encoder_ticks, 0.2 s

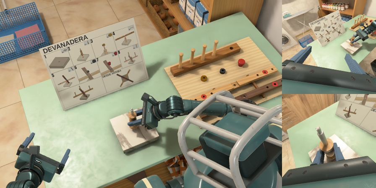R joints 51 14 -64 102 -137 56 12, 470 131 95, 38 71 -59, 89 -46 1, 29. L joints -8 60 63 116 103 -91 140, 359 439 335, 76 -44 -48, -63 -69 -36, 110. Torso joints 346. Base. Camera -190 323 1291, 53 -19 -83, -39 -92 -4
2623,2210,1316,3209,491,2683,2182,29,1955,2734,2770,3373,3221,1014,3638,110,346,0,0,2048

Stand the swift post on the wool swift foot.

2616,2210,1313,3205,486,2675,2179,0,1956,2734,2770,3373,3221,1014,3638,110,346,0,0,2048
